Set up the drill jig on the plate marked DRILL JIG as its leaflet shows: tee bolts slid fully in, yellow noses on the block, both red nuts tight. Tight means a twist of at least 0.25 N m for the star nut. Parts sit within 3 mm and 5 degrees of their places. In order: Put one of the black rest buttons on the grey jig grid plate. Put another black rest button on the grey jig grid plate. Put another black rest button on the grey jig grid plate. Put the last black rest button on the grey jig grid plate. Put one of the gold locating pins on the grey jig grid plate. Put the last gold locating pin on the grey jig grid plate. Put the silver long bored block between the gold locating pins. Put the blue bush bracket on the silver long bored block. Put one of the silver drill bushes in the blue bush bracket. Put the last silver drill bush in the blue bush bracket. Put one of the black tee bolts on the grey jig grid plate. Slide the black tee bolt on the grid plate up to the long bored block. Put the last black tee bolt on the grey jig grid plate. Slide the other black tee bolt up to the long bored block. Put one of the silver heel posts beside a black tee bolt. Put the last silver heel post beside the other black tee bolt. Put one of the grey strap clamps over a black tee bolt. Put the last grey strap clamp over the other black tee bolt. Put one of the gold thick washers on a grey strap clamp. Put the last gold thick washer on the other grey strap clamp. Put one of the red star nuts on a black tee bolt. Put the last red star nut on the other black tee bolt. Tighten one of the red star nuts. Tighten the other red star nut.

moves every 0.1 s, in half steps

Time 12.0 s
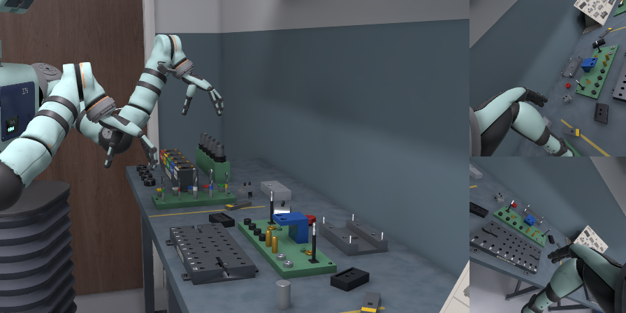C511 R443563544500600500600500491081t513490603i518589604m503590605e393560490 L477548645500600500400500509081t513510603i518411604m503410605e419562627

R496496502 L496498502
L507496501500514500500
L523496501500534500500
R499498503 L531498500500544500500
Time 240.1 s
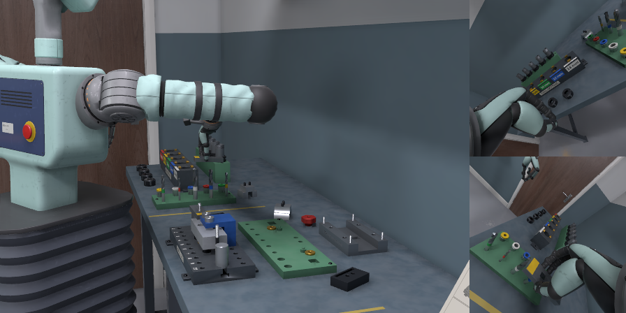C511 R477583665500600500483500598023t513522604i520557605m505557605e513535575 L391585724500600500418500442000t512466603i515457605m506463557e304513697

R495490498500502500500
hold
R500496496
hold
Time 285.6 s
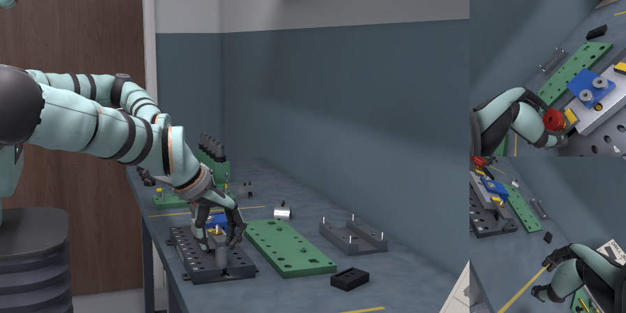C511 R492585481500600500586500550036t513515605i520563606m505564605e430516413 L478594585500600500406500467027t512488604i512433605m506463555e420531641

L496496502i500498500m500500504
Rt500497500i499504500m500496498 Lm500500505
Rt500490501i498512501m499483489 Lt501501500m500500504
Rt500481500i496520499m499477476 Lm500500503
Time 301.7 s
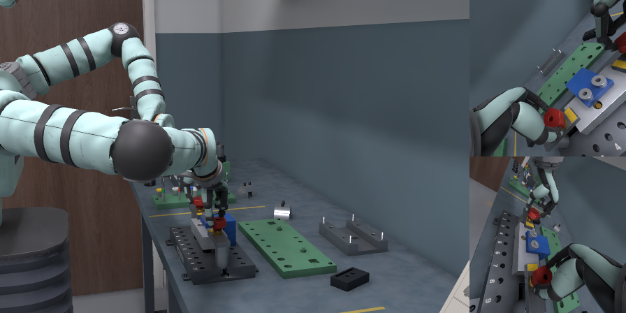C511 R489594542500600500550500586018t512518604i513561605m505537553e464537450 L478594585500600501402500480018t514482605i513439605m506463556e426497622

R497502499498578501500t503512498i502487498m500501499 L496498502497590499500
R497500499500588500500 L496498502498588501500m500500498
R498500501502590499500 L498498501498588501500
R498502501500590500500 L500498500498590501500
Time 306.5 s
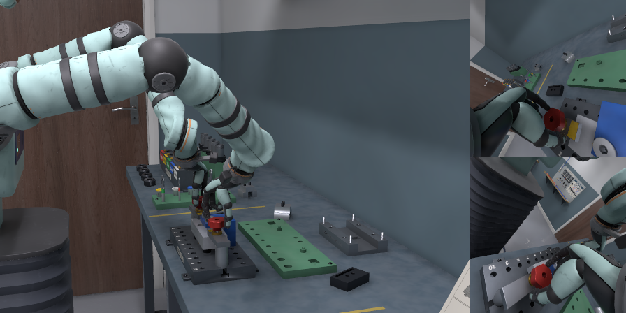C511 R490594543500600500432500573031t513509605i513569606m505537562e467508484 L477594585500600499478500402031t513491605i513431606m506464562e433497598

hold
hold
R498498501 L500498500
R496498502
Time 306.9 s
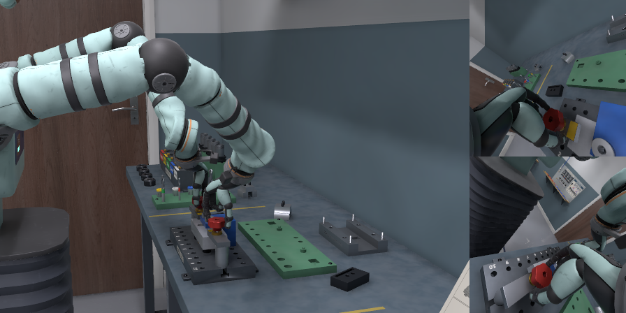C511 R490594542500600500432500573031t513509605i513569606m505537562e468508484 L478594585500600500478500402031t513491605i513431606m506464562e434497598

hold
hold
hold
R496496502t500505500i500496500 Lt500495500i500505500
R495496503
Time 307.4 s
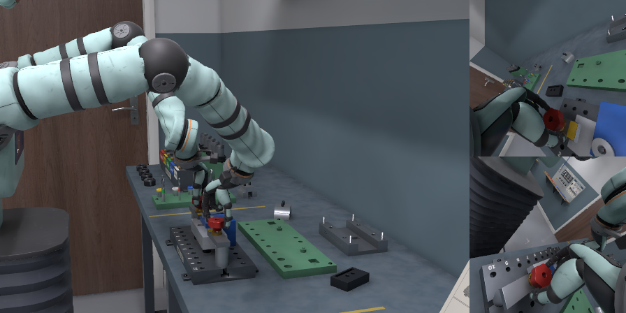C511 R490594543500600500432500573028t513511605i513568606m505537562e468508484 L478594585500600500478500402028t513489605i513433606m506464562e434497598

R495496503i500495500 Li500505500
Rt500504500i500495500 Lt500496500i500505500
Rt500504500i500494500 Lt500496500i500505500
R497498499500502500500t500504500i500494500 Lt500496500i500506500
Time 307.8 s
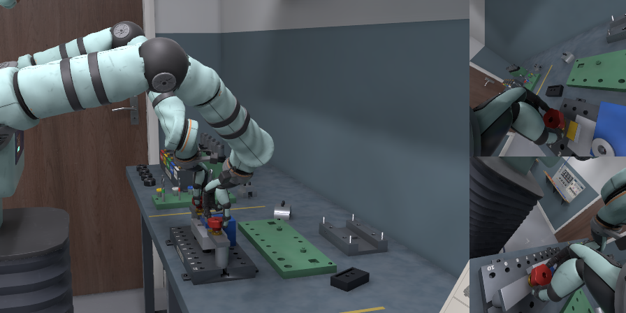C511 R489594543500600500432500574021t513515605i513562606m505537562e467508484 L478594585500600500478500402021t513484605i513438606m506464562e434497598

R497498499500516500500t500505500i500494500 L497498499500504500500t499500500i500501500
R496496500500536500500t500503499i500496499 L497498499500514500500t500495499i501505499
R496496502499556498500t501508498i501493498m500500498 L497498499500540500500t500490498i501510498m500500498
R498498501499572498500t502513497i501489497m500500497 L496498502500568500500t500487497i501513497m500500497
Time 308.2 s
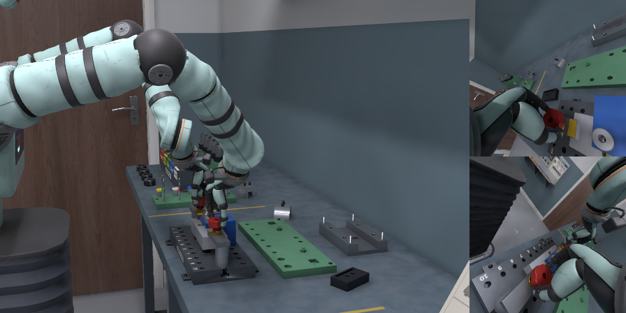C511 R490594543501600500460501592019t512516604i513559605m505537561e467504480 L478594585500600500457500410019t514483605i513439606m506464561e433496600

R496496500500580500500i501489497 L496496502500580500500
R496496500500582500500t503513498i501488497m500500497 L496496500500580500500t500487498i502514497m500500497
R496496502500582500500 L496498502499580498500m500500497
R496496502500582500500m500500497 L496498502499582498500
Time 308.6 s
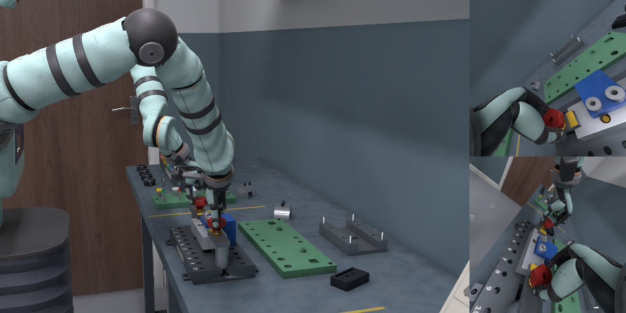C511 R490594543500600500521500598019t512517604i513559605m505537558e464496477 L478594585500600501412500452019t514483605i513440605m506464557e429496614

R496496502500580500500 L496498502498582501500t500487497m500500497
R496496502499580498500 L498498501498582501500e471512567
R496496502499582498500m500500498 L498496501497582499500
R496496502499580498500e498498530 L496496502497582499500m500499498
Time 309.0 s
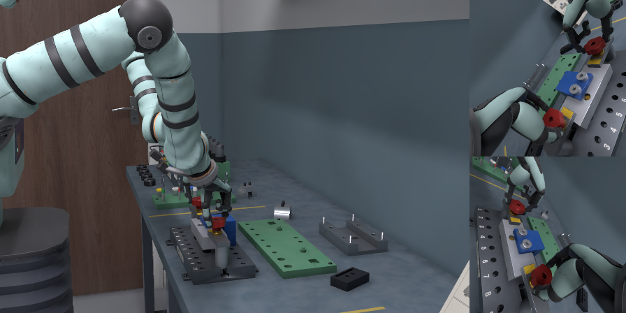C511 R490594543500600500574500567019t511517604i513559605m505537556e462491483 L478594585499600500401499512019t514483605i513440606m506464555e423498629

R496496502499580498500e508520516 L496498502499582498500
R496496500500582500500m500500498e513532516 L498498501499580498500
R496498500500582500500e511532526 L500496500498580501500
R496498500500580500500 L500496500498582501500
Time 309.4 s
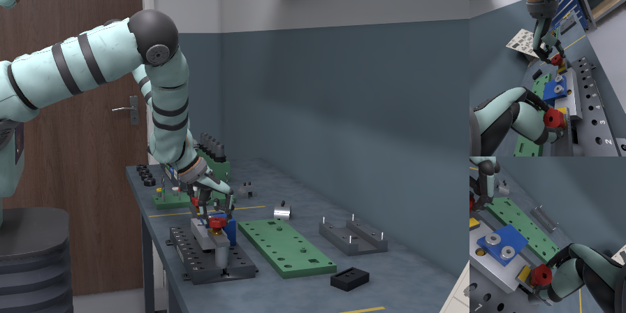C511 R490594543500600500599500511019t512517604i513559605m505537553e464496487 L478594585500600500427500568019t514483605i513440606m506463553e422495629

R496496500498580501500 L498496501500582500500
R496496505497580499500 L498496501500582500500e521520480
R496498505499582498500 L497496499500582500500e517540502
R497496504500582500500 L498498501501580502500e519558510
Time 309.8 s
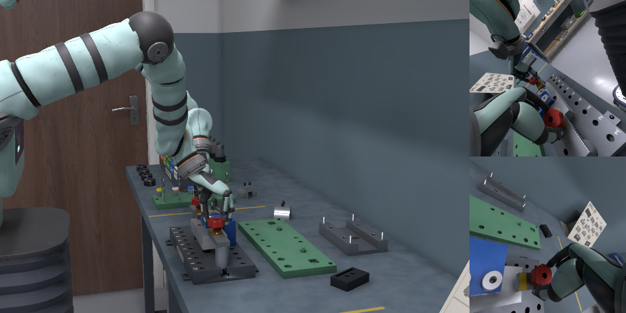C511 R490594543500600500587500451019t512517605i513559605m505537553e460496502 L478594585501600500481500598019t514483605i513440606m506463553e425498625

R496496502500582500500 L498498501501580502500e519562506
R496498502500576500500 L498498501500574500500
R496496502501546502500e488514538 L499496498500544500500
R498496501501516502500 L498496496500516500500
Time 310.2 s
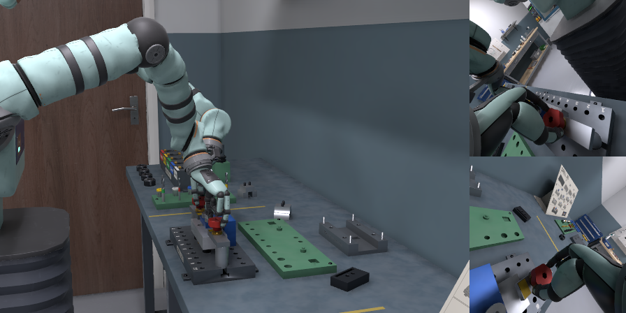C511 R489594543499600500558500418019t512517605i513560605m505537553e457498512 L478594585500600500524500597019t514483605i513440606m506463553e429507624

hold
hold
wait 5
Rt502506499i501494499 Lt500494499i501507499
R499498503t499500500i500499500 Lt501500500i500501500
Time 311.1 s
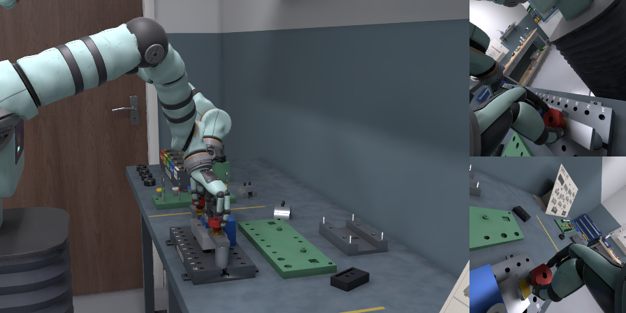C511 R489594543499600500558500418019t512517605i513560605m505537553e456498513 L478594585500600500524500597020t514483605i513439606m506463553e429508624

Rt500499500i500501500 Lt500501500i500499500
R498496501500496500500t500498500i500501500 L499496498500496500500t500501500i500498500
R497498499500476500500t500498500i500501500 L499496498500476500500t500502500i500498500
R499498498502450499500t500497500i500502500 L497496499500450500500t500503500i500498500
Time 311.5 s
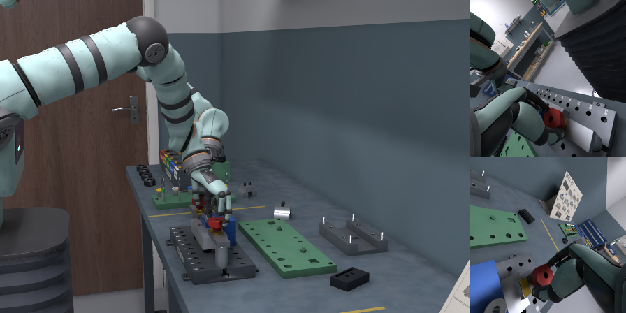C511 R490595543499600500568500427022t512515605i513563605m505537553e456498512 L478594585500600500511500599023t514485605i513437606m506463553e429507625

R499496498502422499500t500493500i500507500m500499503 L496496497500422500500t499506500i500493500m500501503
R496496497500398500500t501494500m500500505 L496496497500398500500i500494500m500501506
R494498497500388500500t501496500i500504500m500500506e534502401 L496494497500388500500m500501506
R496498497503388501500t501499500m500500505e540524378 L498496496500388500500m500500505
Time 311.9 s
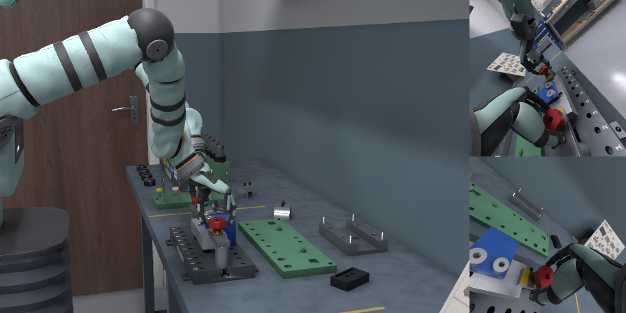C511 R489594544500600499600500495031t512509605i513569605m505537559e461495497 L478594585500600499438500579030t513490605i513431606m506464559e423498630

R500498496503388501500m500500504 L500498496502386499500m500500503
R502498495503386501500 L501498497502386499500m500500502
R500498496503386501500m500500502e504508421 L500496500502386499500e517488455
R499498498502386499500 L498496501502388499500e521516476
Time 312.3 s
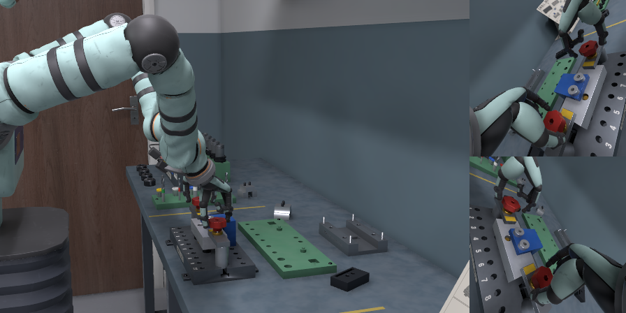C511 R490595543500600499568501573031t513509605i513569605m505536562e465499475 L479593585500600499400500503031t513491605i513431606m506464562e424491622

R498498501502386499500 L495498503502388499500e528540481
R499496503503388501500 L493500504501386502500m500500501e535534455
R499494503503388501500e501502554 L496500500501388502500
R500494500501386502500e513536525 L498498496503390501500
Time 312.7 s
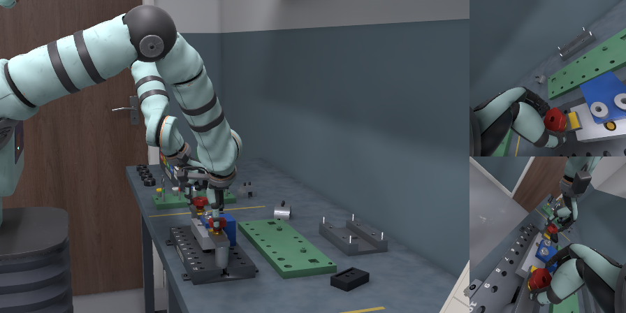C511 R489594545501600501488499599031t513509605i513569605m505536562e463495482 L478594586500600499433499426031t513491605i513431606m506464562e430496613

R499498494498386501500e524568508 L499496494503394501500
R500500491498396501500e527582509 L498498492503408501500
R502500495498436501500e516556510 L497496495502446499500e509508452
R500498500
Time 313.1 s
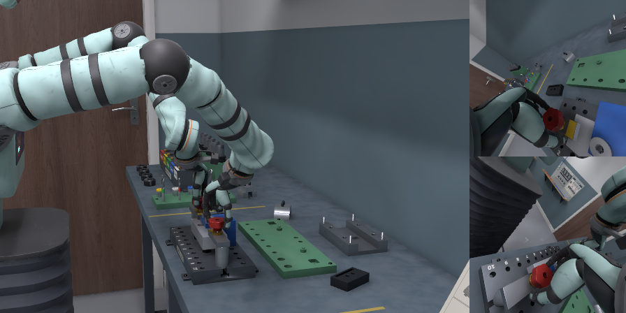C511 R490595543500600501433500574031t513509605i513569605m505536562e468508483 L478594585500600500480500402031t513491605i513431606m506464562e434497598

L496496502500498500500
hold
hold
hold
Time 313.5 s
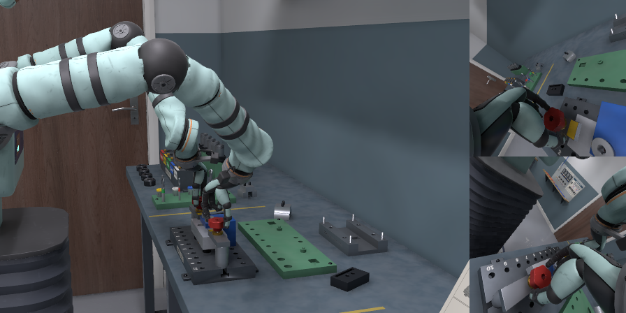C511 R489594543500600500433500574031t513509605i513569605m505536562e468508483 L478594585500600500480500402031t513491605i513431606m506464562e434497597

hold
L499498503
L499498503
hold
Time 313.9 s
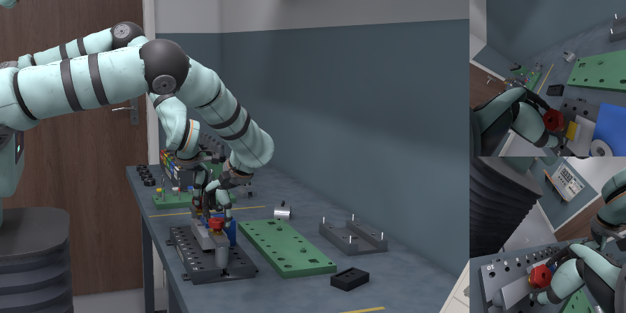C511 R490594543500600500433500574031t513509605i513569605m505536562e468508483 L478594585500600500480500402031t513491605i513431606m506464562e434498597

hold
hold
R497498499500498500500t500505500i500495500 L498498501t500495500i500504500
R496496500
Rt500505500i500495500 Li500504500
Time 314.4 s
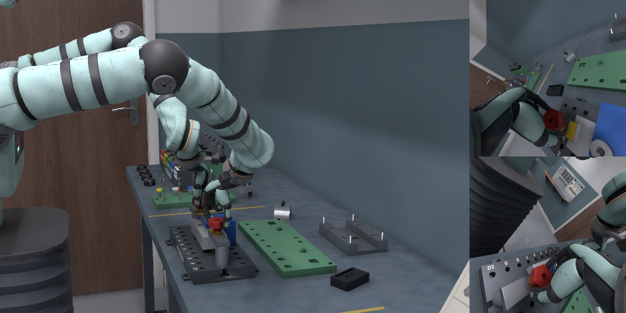C511 R490594543500600500432500574026t513512605i513566605m505536562e468508483 L478594585500600500480500402027t513488605i513433606m506464562e434498597

R496496500500502500500t500504500i500495500 Lt500496500i500505500
Rt500504500i500495500 Lt500496500i500506500
R497498499500502500500t500504500i500495500 Lt500496500i500507500
R498498501500516500500t500499500i500497500 L496498500500508500500t500496500i500504500
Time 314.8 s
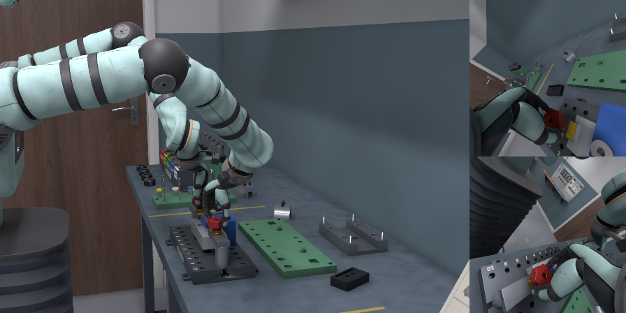C511 R489594543500600500433500575021t513515605i513561606m505536562e468508483 L478594585500600500480500402021t513484605i513439606m506464562e434498597

R498498501499536498500t500504499i500495499m500500499 L497498499500522500500t500497499i500505499
R497496499499556498500t501510498i501491498m500500498 L498498501500546500500t500492499i501509498m500500498
R496496500500572500500t501514497i501489497m500500497 L496498502500568500500t500488497i502514496m500500497
R496496502500580500500t502513498m500500497 L496496500499578498500
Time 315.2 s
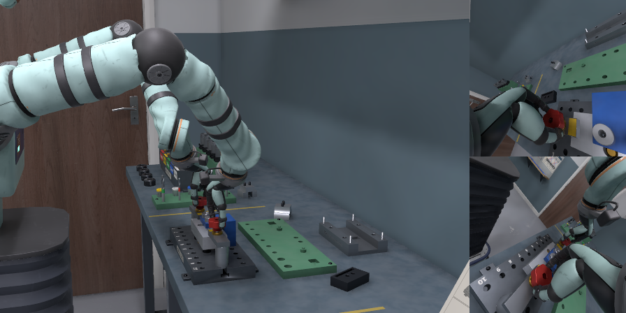C511 R489595543500600500468500595019t512516604i513559605m505536561e466503477 L478594585499600500449500414019t514484605i513440605m506464561e432496603

R496496502500582500500t502514497i501488497m500500497 L496498500499582498500t500486497i502513497m500500497
R496496502500582500500t503513498m500500497 L496498502500582500500m500500497
R498496501500580500500 L496496502500580500500i501513497
R498496501499580498500m500500497 L498496501497580499500m500500497e472510576
